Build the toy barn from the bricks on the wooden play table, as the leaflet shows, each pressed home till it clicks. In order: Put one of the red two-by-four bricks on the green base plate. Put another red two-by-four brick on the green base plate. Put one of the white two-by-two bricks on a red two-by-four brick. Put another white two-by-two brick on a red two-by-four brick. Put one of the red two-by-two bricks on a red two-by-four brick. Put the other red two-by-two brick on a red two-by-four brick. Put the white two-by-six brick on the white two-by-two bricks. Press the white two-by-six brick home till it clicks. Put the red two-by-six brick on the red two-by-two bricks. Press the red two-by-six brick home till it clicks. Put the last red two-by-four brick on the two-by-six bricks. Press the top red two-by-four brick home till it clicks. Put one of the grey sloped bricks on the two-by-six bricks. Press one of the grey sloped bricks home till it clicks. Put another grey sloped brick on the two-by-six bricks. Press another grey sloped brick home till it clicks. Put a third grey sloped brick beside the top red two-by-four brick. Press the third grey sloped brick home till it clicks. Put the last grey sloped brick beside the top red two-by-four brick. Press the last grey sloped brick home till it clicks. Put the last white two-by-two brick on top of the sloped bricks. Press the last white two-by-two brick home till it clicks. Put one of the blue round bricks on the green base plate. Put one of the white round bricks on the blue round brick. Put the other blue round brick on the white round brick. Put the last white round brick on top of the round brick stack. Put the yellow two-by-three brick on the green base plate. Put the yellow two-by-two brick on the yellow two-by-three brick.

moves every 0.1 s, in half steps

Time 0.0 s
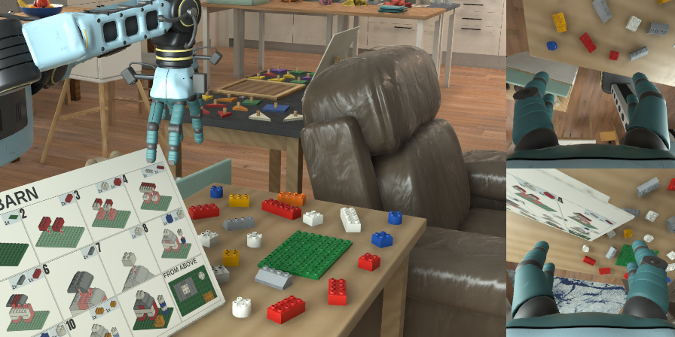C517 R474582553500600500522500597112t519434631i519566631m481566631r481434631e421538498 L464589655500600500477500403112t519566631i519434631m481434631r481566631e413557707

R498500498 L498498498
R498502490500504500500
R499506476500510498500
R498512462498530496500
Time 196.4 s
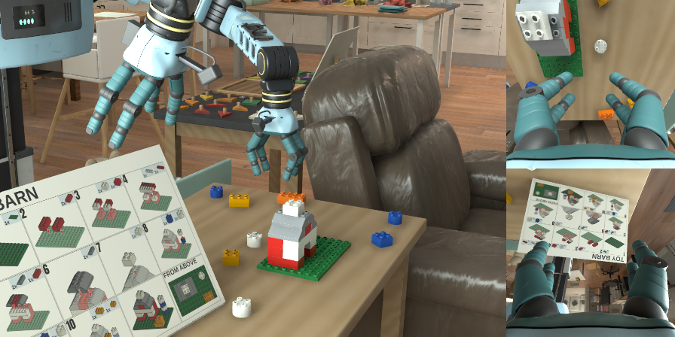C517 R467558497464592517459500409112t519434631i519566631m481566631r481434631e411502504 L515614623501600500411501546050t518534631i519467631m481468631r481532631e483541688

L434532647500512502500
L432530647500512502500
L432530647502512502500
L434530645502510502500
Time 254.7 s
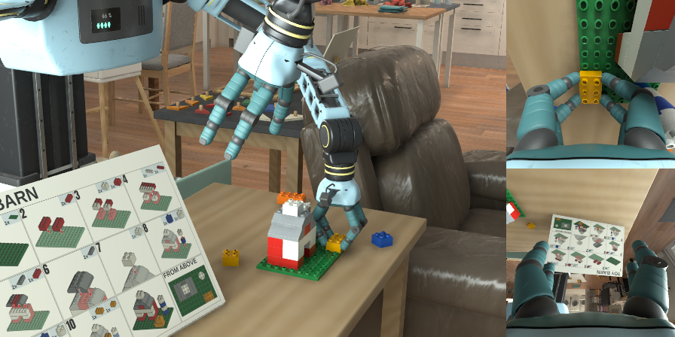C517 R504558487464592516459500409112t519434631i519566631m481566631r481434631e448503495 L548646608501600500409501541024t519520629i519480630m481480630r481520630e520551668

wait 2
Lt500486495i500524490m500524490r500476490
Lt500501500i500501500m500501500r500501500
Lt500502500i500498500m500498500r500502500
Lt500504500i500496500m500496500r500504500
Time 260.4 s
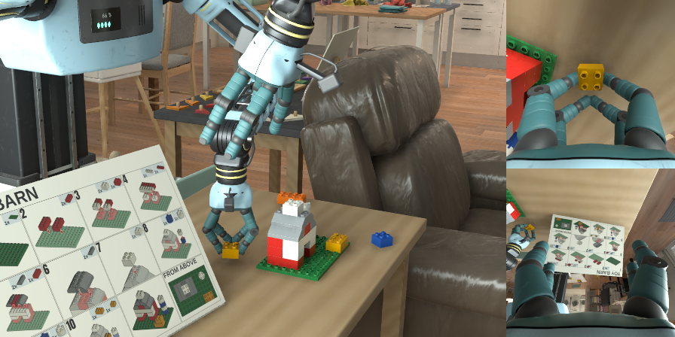C517 R504558487464592516459500409112t519434631i519566631m481566631r481434631e448502494 L494643595500600500400500501024t519520629i519480630m481495626r481505626e514560664

L512364504500510500500i500538478m500522485r500478485e533448521
L528354509500516500500t500476490i500537479m500521486r500479486e537434526
L563370523502520500500t500477490i500536480m500520487r500480487
L597396532502522500500t500478491i500536481m500519488r500481488
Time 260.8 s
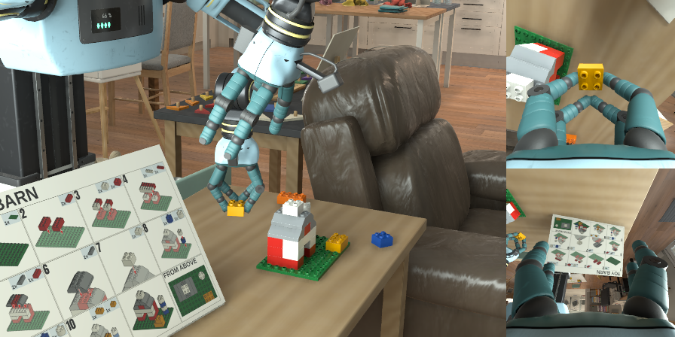C517 R504558487464592517459501409112t519434631i519566631m481566631r481434631e448502495 L499620597501600499400501508025t519520630i519479630m481495626r481505626e520550669

L626430543502524500500i500535482
L644456548502524500500
L654472550502522500500m500518489
L656482551502522500500t500479492r500482489
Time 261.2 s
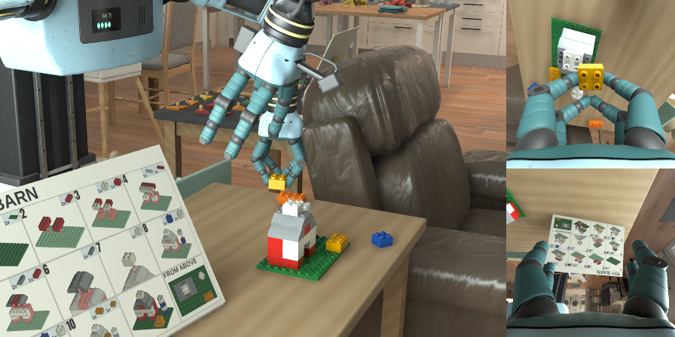C517 R504558487464592516459500409112t519434631i519566631m481566631r481434631e448502494 L521611604500600500402500522025t519520630i519479631m481495626r481505626e520539679

L652500550500522500500i500534483
L642524548500522500500
L612566539500522498500
L579602527500520498500
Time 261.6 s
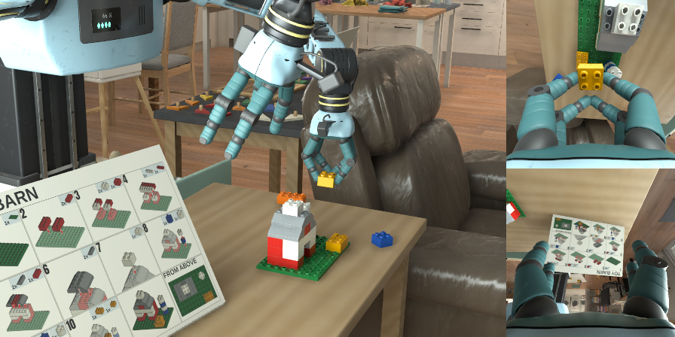C517 R504558487464592516459500409112t519434631i519566631m481566631r481434631e448502494 L543612611499600500405499532025t519521630i519479631m481495626r481505626e520537681

L541620516500516498500e506538464
L516616509500510496500
L502592504500506496500m500517490r500483489
L496568502
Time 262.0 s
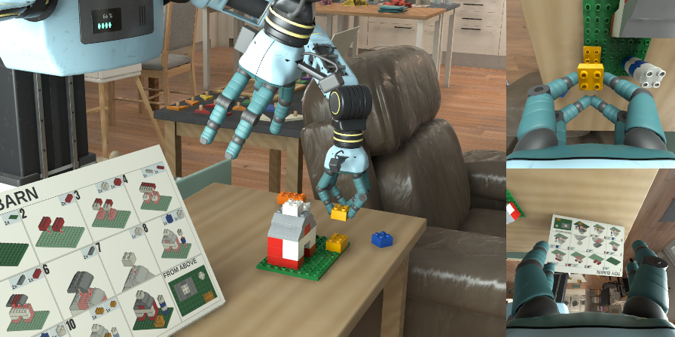C517 R504558487464592516459500409112t519434631i519566631m481566631r481434631e448502494 L551633614499600500408499540025t519521630i519479631m481495626r481505626e521543675

L494544500
L494526500
L496512500
hold
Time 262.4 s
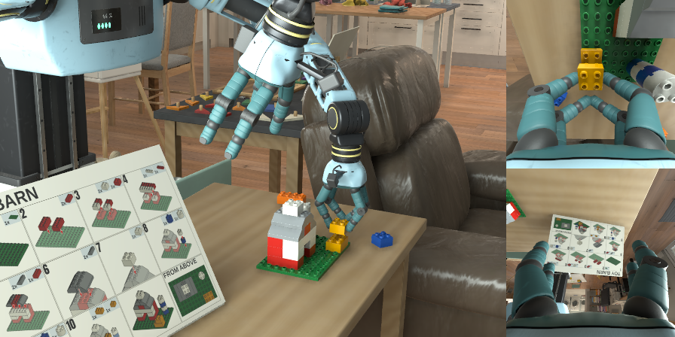C517 R504558487464592516459500409112t519434631i519566631m481566631r481434631e448502494 L551639614500600500409500541025t519521630i519479631m481495626r481505626e521546674

hold
hold
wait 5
L498502500
L496506500500502498500
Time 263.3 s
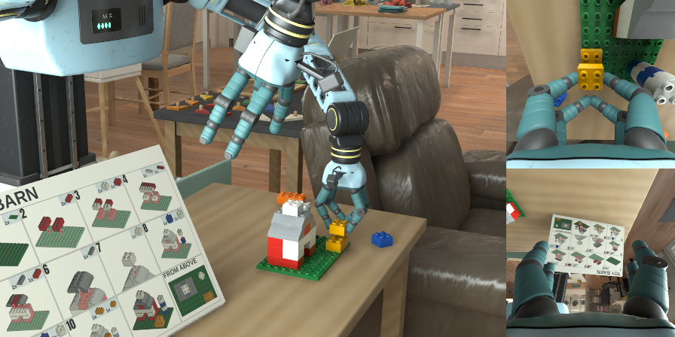C517 R504558487464592516459500409112t519434631i519566631m481566631r481434631e448502494 L551639614500600500409500541025t519521630i519479631m481495626r481505626e520546674

L496508502
L496506502
L498506502
L498506500
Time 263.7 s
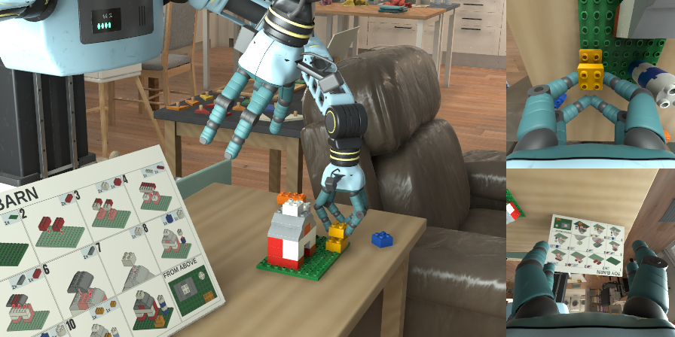C517 R504558487464592516459500409112t519434631i519566631m481566631r481434631e448502494 L551641614501600500409501542025t519521630i519479631m481495626r481505626e520546673

L498508500
L498508500
L498510500
L498512500
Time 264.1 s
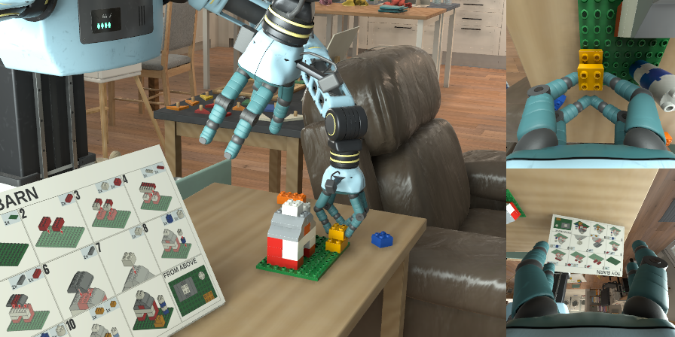C517 R504558487464592516459500409112t519434631i519566631m481566631r481434631e448502494 L551642614501600500409501542025t519521630i519479631m481495626r481505626e520547673

L498516500
L498516502
L498506500
L498498500
hold
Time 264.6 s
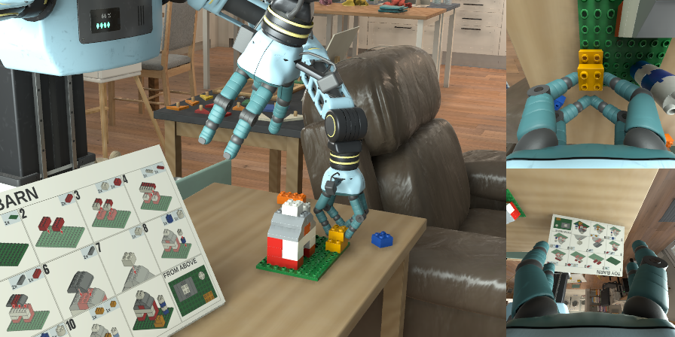C517 R504558487464592516459500409112t519434631i519566631m481566631r481434631e448503495 L551642614501600500409501542025t519521630i519480630m481495626r481505626e520547672

L498498500
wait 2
Lt500484494i501526488m500513492r500486492
Lt500495499i500509498m500505498r500495498
Lt500501500i500499500m500499500r500501500
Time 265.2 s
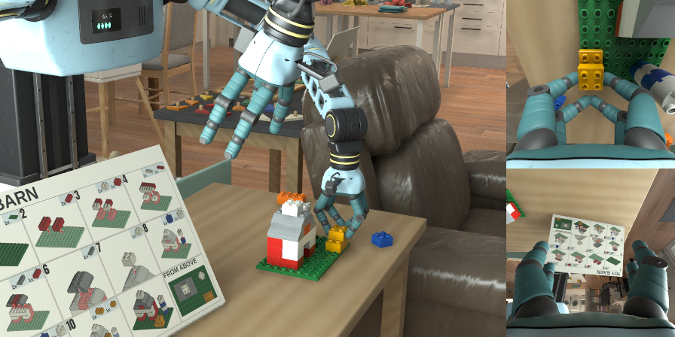C517 R504558487464592516459500409112t519434631i519566631m481566631r481434631e448502494 L551642614501600500409501542026t519522630i519479631m481494627r481506627e520547673

Lt500503500i500497500m500497500r500503500
Lt500505500i500495500m500495500r500505500
Lt500508501i500493500m500485503r500515503
Lt500506500i500495500m500484503r500517503
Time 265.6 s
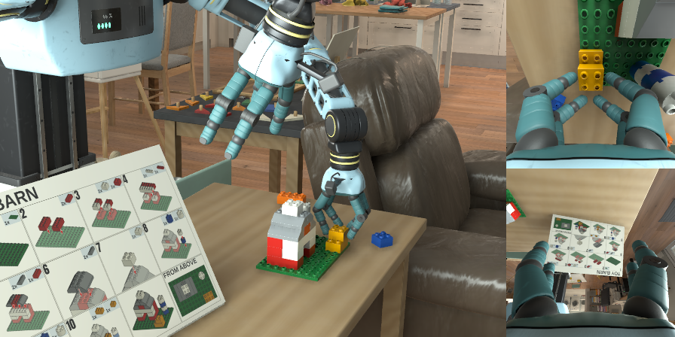C517 R504558487464592516459500409112t519434631i519566631m481566631r481434631e448502494 L551642614501600500409501542036t519527630i519474631m481488627r481512628e520547672

Lt500501500i500498500m500486503r500515503
L498496502m500491502r500509502
L498482502r500505501
L502460502t500506501i500494500m500490501r500509501
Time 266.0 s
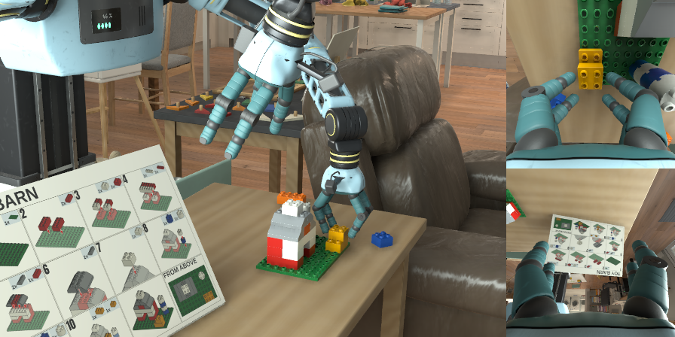C517 R504558487464592516459500409112t519434631i519566631m481566631r481434631e448502494 L551641614501600500409501542040t519528630i519472631m481473631r481527631e520547673

L514430507t500510500i500490500m500488500r500512500
L531408513t500509500m500490500r500510500
L569410529
L602428544
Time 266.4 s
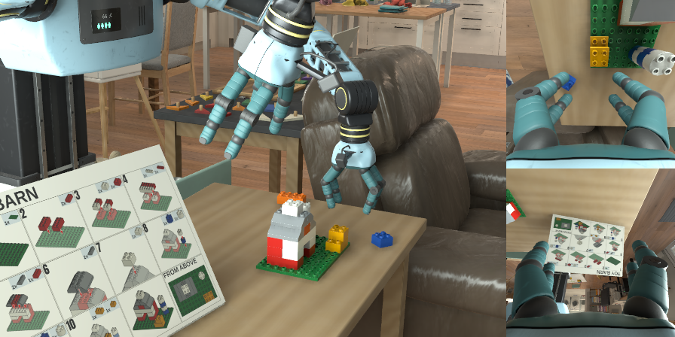C517 R504558487464592516459500409112t519434631i519566631m481566631r481434631e448502494 L558627617501600500409501542059t519538631i519463631m481463631r481537631e521542677

L630454555e517480479
L640472562
L636484560500500500500
L622488553
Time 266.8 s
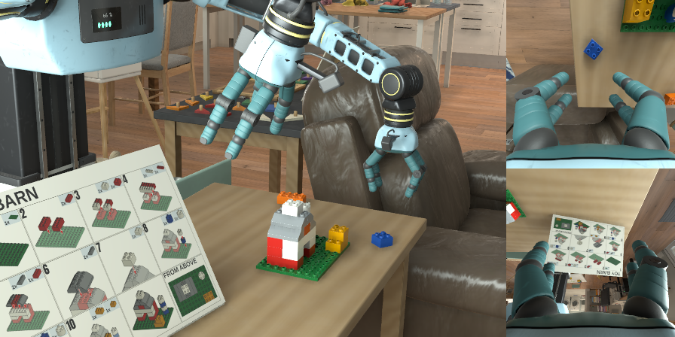C517 R504558488464592516459500409112t519434631i519566631m481566631r481434631e448502494 L581623627500600500409500542060t519538631i519462631m481462631r481537631e524539673

L592492542
L563494531
L533496517
hold
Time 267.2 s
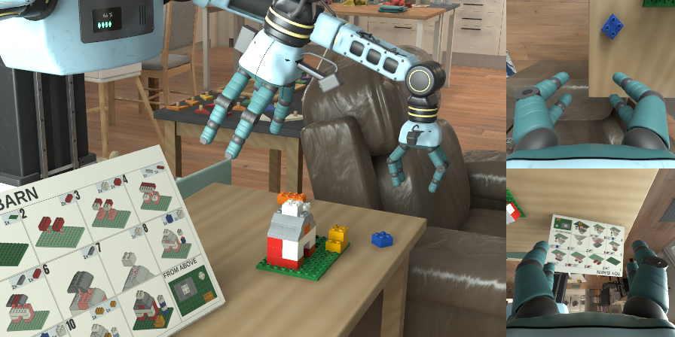C517 R504558487464592516459500409112t519434631i519566631m481566631r481434631e448502494 L591622632500600499409500542060t519538631i519462631m481462631r481537631e526540664

hold
hold
hold
hold
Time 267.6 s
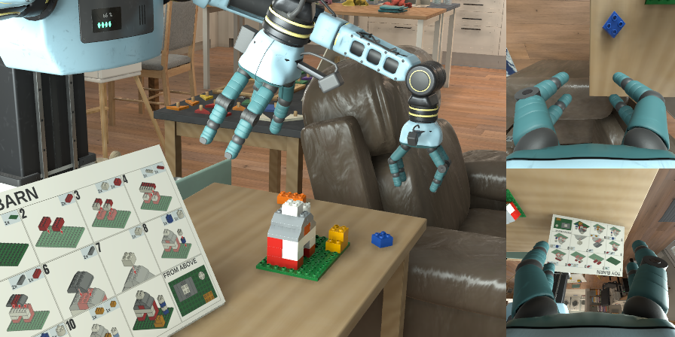C517 R504558488464592516459500409112t519434631i519566631m481566631r481434631e448502494 L592622632500600500409500542060t519538631i519462631m481462631r481537631e526540664

hold
hold
hold
hold
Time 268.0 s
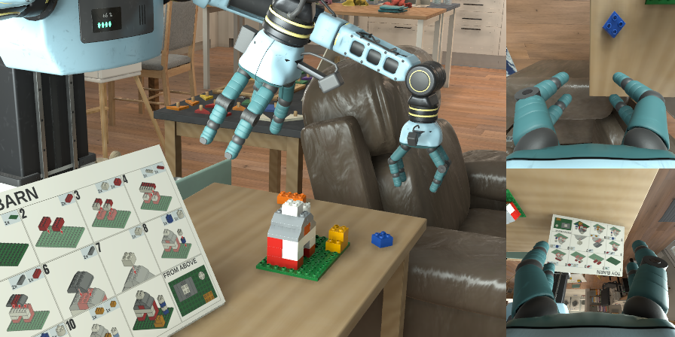C517 R504558488464592516459500409112t519434631i519566631m481566631r481434631e448502494 L592622632500600500409500542060t519538631i519462631m481462631r481537631e526540664

done
